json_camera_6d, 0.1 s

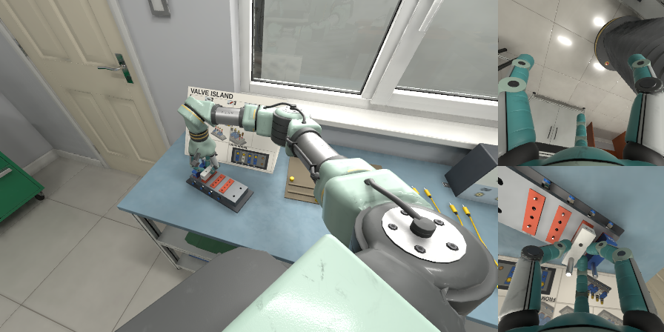R -158 8 740, 0 69 72, -83 -40 38, 21, tips 0 -25 147, 14 9 145, -11 9 145. L -435 245 170, 0 70 72, 79 -44 43, 142, tips 0 82 147, 71 -41 147, -71 -41 147. Base. Head -38 46. Camera 1391, 0 -70 -72
{"right": {"position": [-0.158, 0.008, 0.740], "rotation": [-0.550, 0.603, -0.578, -0.835, -0.398, 0.380], "gripper": 0.021, "thumb": [0.000, -0.025, 0.147], "index": [0.014, 0.009, 0.145], "middle": [-0.011, 0.009, 0.145]}, "left": {"position": [-0.435, 0.245, 0.170], "rotation": [-0.613, -0.567, 0.550, 0.790, -0.440, 0.427], "gripper": 0.142, "thumb": [0.000, 0.082, 0.147], "index": [0.071, -0.041, 0.147], "middle": [-0.071, -0.041, 0.147]}, "base": [0.000, 0.000, 0.000], "head": [-0.659, 0.798]}

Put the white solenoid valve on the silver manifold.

{"right": {"position": [-0.159, 0.009, 0.739], "rotation": [-0.550, 0.593, -0.588, -0.835, -0.391, 0.388], "gripper": 0.007, "thumb": [0.000, -0.018, 0.144], "index": [0.012, 0.007, 0.144], "middle": [-0.009, 0.004, 0.143]}, "left": {"position": [-0.435, 0.245, 0.170], "rotation": [-0.613, -0.567, 0.551, 0.790, -0.439, 0.427], "gripper": 0.142, "thumb": [0.000, 0.082, 0.147], "index": [0.071, -0.041, 0.147], "middle": [-0.071, -0.041, 0.147]}, "base": [0.000, 0.000, 0.000], "head": [-0.659, 0.798]}
